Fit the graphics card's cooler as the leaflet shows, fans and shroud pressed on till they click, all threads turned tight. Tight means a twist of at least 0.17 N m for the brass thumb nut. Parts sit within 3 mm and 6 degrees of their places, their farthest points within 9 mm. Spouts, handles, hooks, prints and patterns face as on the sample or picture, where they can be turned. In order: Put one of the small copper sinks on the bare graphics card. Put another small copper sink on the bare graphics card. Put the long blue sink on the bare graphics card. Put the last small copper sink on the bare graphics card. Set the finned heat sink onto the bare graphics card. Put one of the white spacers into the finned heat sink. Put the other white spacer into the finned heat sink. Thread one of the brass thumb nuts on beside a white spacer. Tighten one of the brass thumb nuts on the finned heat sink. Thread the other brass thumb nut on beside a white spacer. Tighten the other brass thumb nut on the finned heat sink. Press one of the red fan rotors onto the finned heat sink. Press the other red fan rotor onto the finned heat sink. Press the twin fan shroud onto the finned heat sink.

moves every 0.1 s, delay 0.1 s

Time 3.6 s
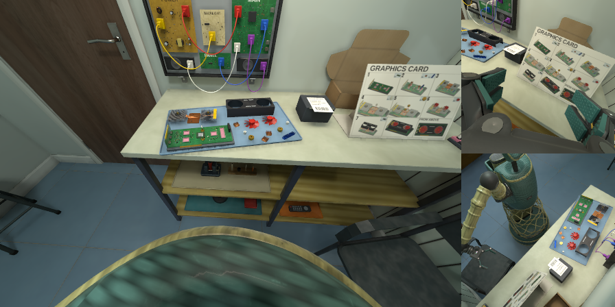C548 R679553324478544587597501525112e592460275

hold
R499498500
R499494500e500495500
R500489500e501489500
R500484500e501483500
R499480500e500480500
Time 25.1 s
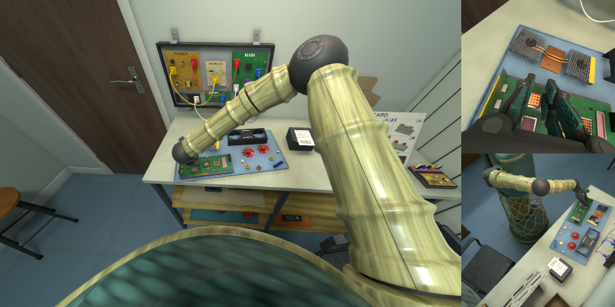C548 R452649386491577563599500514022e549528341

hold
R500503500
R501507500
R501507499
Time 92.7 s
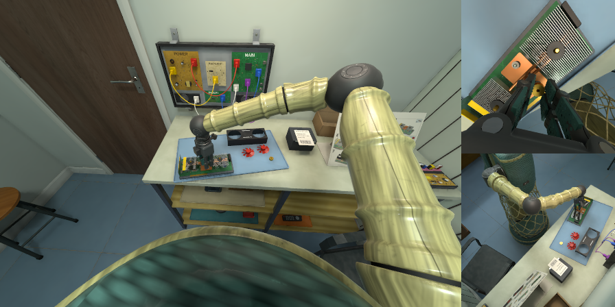C548 R472649373500600500544500410021e576539343

R500500500500553499500
R500500500500553500500e489485497
R500500500500552500500
R500500500500552499500e487483496
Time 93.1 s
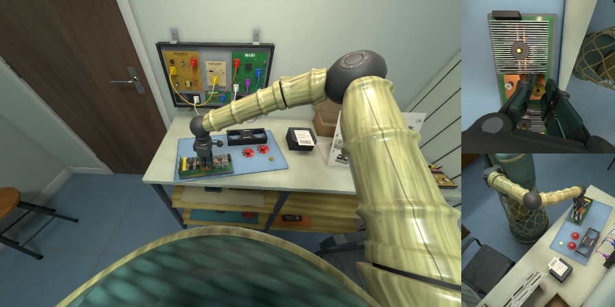C548 R472649374500600500466500406021e572532342

R500500500499552499500
R500500500500552500500e486482495
R500500500500553499500
R500500500500555499500e481479493
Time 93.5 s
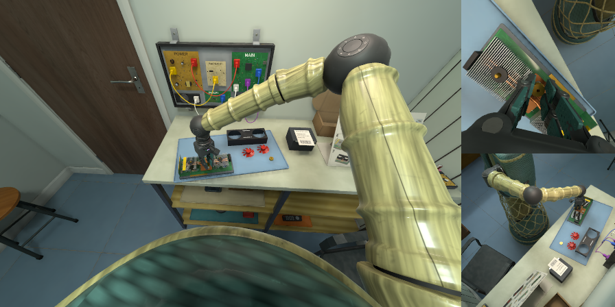C548 R472649373500600500409500458021e566524340

R500500500500555499500
R500500500500556499500e478478491
R500500500500556499500
R500500500500555499500e473478489
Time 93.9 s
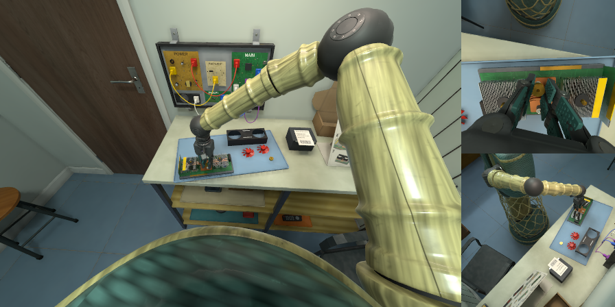C548 R472649373499600500408499540021e557514336

R500500500500555499500
R500500500499552499500e470480487
R500500500499543499500e475485489
R500500500500530499500
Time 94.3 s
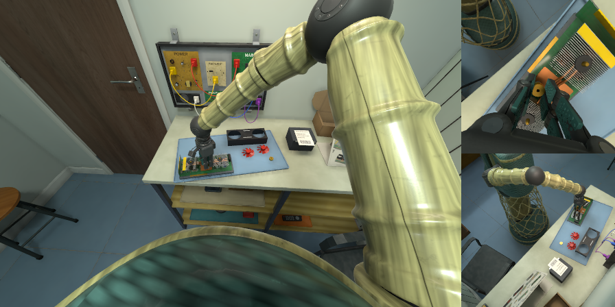C548 R472649374499600500464500593021e545506331

R501500500500515499500
hold
hold
R500500500500499499507
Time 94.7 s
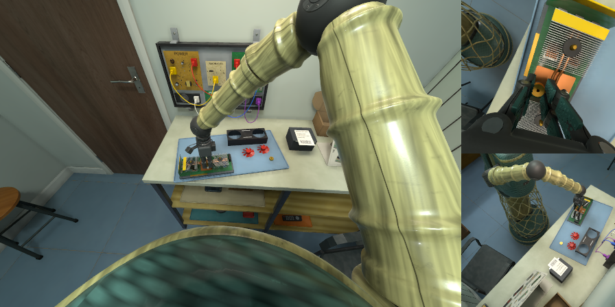C548 R472649373499600500484500599021e542504329

R500499500500496499500
R500499500500487500500e511506505
R500499500500477500500
R501501499500463500500e523515511
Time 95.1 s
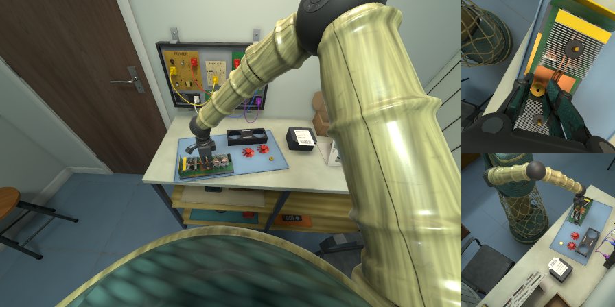C548 R472649374500600500471500596028e546506331

R500500500500451500500
R500500500500446500500e529523513
R500500500500444501500
R500500500500445501500e526524511
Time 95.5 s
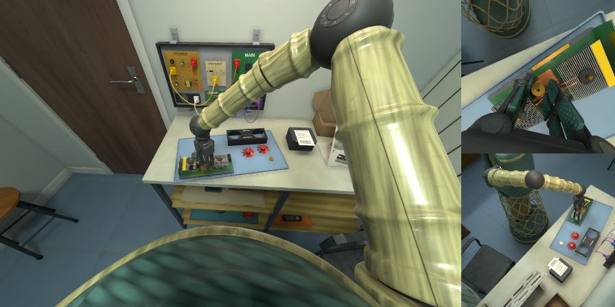C548 R472649373500600500414500552028e558515336

R500500500500445500500e523524510
R500500500500446500500
R499500500500445500500e518522508
R499500499500446500500
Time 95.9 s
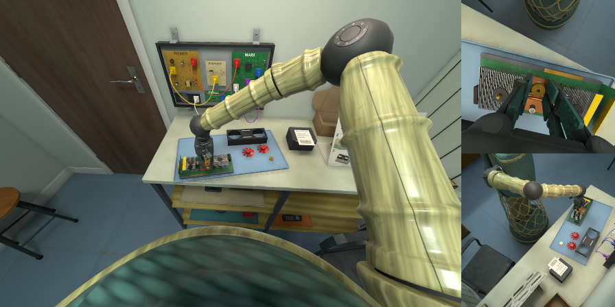C548 R472648374500600500404500472028e567525340

R500501499500447500500e515521506
R500500500500448501500
R500500500500447501500e513519505
R500500500500448500500e511517504
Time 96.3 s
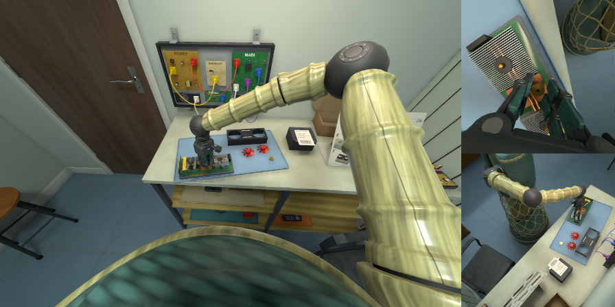C548 R472648373500600500454500411028e573533342

R500500499500448500500
R499500500500447500500e509515503
R499500500500447501500
R501501500500447500500e509514502
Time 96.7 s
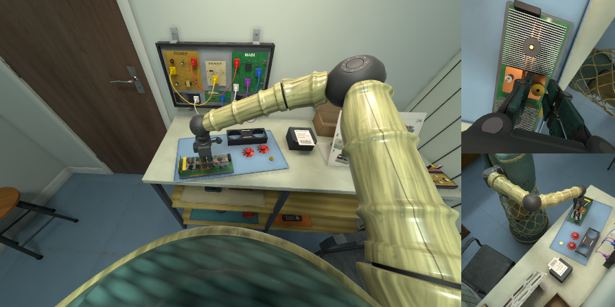C548 R472649373500600500532500405028e577540343

R500500500500448500500e508514502
R500500500500448500500e507514502
R499500500500448501500
R500500500500448501500e505510501
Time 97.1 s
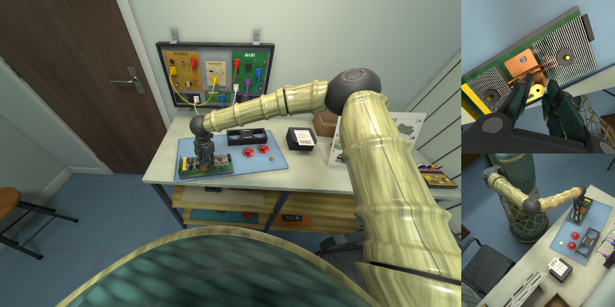C548 R472649373500600500590500456028e579545344

R500499500500449500500e506511501
R500500499500450500500
R500500500500450501500e504509501
R500500500500451501500e505511501
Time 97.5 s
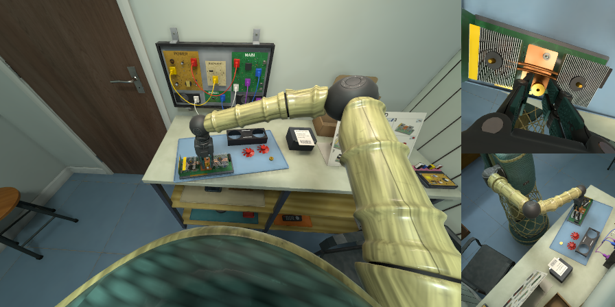C548 R472649373500600500595500531028e581550345

R500500500500460500500
R500500500500472500490e502504500
R499500500500485500500
R499501499500498500500
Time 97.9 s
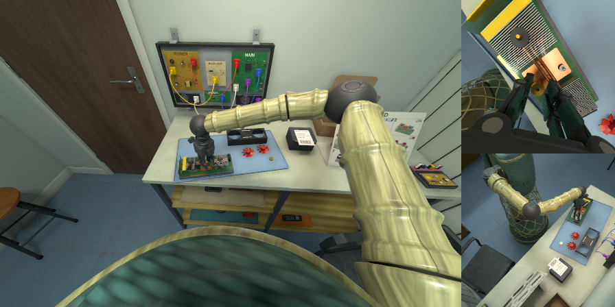C548 R472648373500600500567500575022e582552345

R500501500501512500500
R500501500501523500500e500498500
R500501500500535500500
R500501500500545500500e498493499
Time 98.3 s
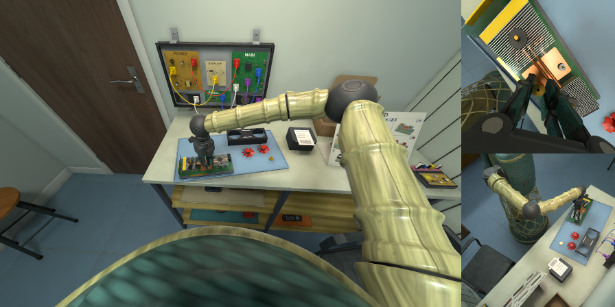C548 R472649373500600500582500557021e582551345

R500501500500550499500e497492499
R500501500500551499500e497491499
R500501500500551500500
R500501500500551499500e494490499
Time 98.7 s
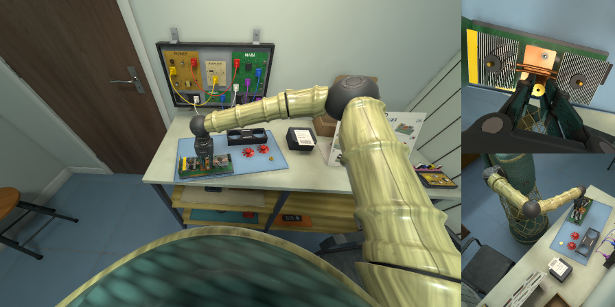C548 R472649373500600500599500487021e580546344

R500501500500553499500
R500500500500553499500e495487498
R500500500500552499500e493490499
R500500500500553499500
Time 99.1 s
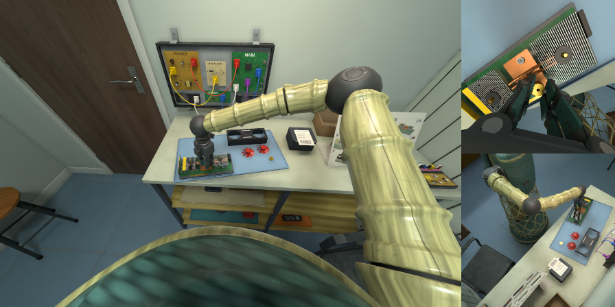C548 R472649373500600500560500420021e578542344

R500500500500553499500e490486498
R500500500500552499500
R500500500499552499500e491485497
R500500500499553499500e490485497
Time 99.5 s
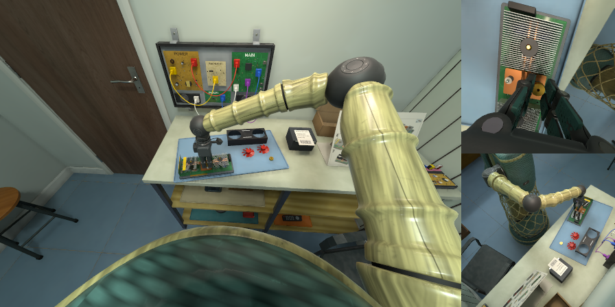C548 R472649373500600500485500401021e574535342

R500500500500553499500e489483496
R500500500500552499500
R500500500500552499500e487482495
R500500500500552499500
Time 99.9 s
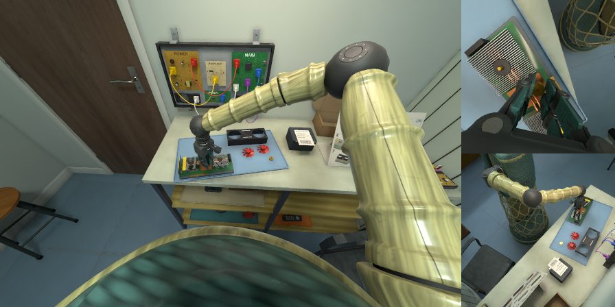C548 R472649374500600500419500441021e569527341

R500500500500552500500e484481494
R500500499500553499500
R500500499499555499500e479479492
R500500499500555499500e479480492
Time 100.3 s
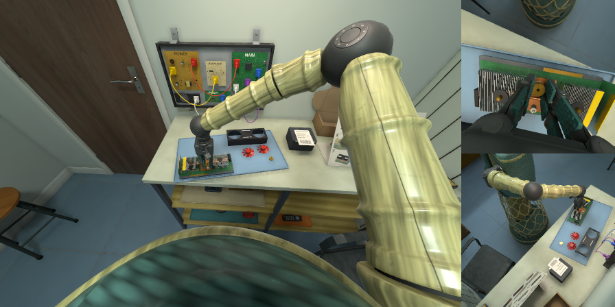C548 R472649373500600500402500518021e561518337

R500500499500555499500
R500500499500554499500e472477488
R500500499500554499500
R500500500500544499500e475483489
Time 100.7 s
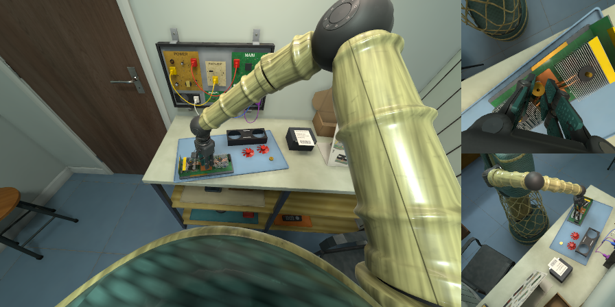C548 R472649374499600500446499584021e550509333

R500500500500531499500
R500500500499517499500
hold
hold
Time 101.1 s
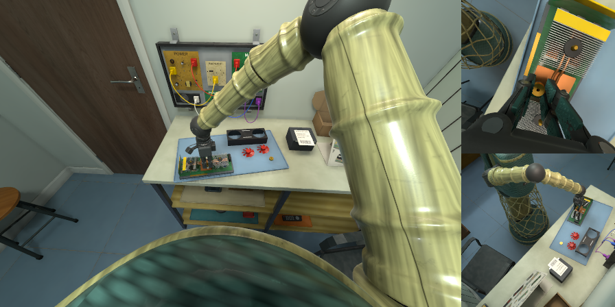C548 R472649373500600500484500599021e545506331

R500500500500499500507
R500499499500496500500
R500499499500488500500
R500500500500477500500e513509506
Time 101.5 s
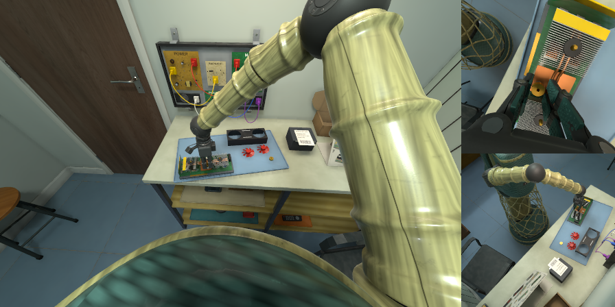C548 R472649373500600500479500598028e546506331

R500500500500462500500e522517511
R500500500500451500500
R500500501500446500500e527522512
R500500500500445500500e527525512
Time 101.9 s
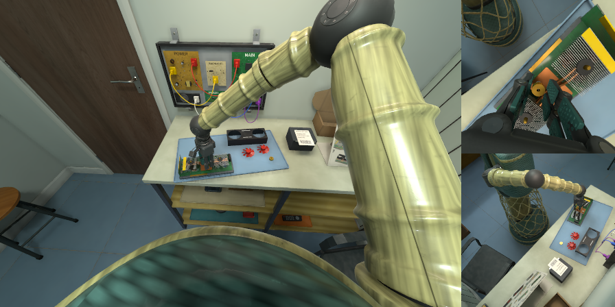C548 R472649373500600500427500568028e556514336

R500500500500446500500
R500500500500445501500e522523509
R499500499500445501500e521524509
R500501500500447500500
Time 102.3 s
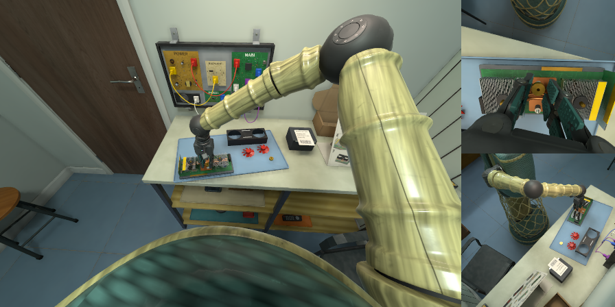C548 R472649373500600500400500492028e567524340

R500501500500448500500e514519506
R500500500500447500500e517520505
R500500500500447501500
R500500500500448501500e511517504
